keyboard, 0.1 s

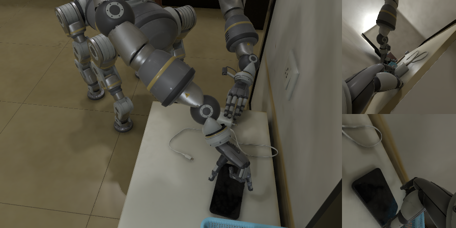R 152 659 428, -15 87 -48, 96 0 -29, 61, tips 13 -11 103, 13 89 104, 5 36 62, -8 34 55, -18 33 50. L 197 710 735, -21 84 -50, 32 54 78, 35, tips 20 -59 83, 17 -105 96, 2 -108 98, -14 -93 101, -24 -87 86. Camera 704, 0 70 72, 100 0 0

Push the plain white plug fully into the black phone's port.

R> a1 f6 s1 L> x16
